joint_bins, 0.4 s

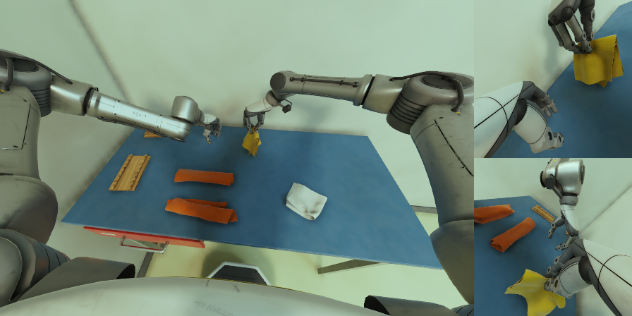R joints 85 39 -82 83 118 -49 -41, 684 -2 275, 0 2 -100, -1 100 2, 0, tips 17 41 135, 25 54 136, 6 54 136, -12 52 131. L joints 86 61 -109 113 39 -38 80, 662 176 231, -1 1 -100, -93 36 1, 39, tips 14 -23 134, 25 -78 135, 7 -78 136, -12 -79 132. Torso joints 793. Base. Head 6 50. Camera 134 9 738, 63 7 -77, 11 -99 0

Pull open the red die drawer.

128 128 133 121 131 120 122 0 128 128 128 128 128 128 128 128 128 128 128 128 128 128 128 128 128 128 128 96 128 128 128 128 128 128 128 128 128 128 128 128 128 128 128 128 128 128
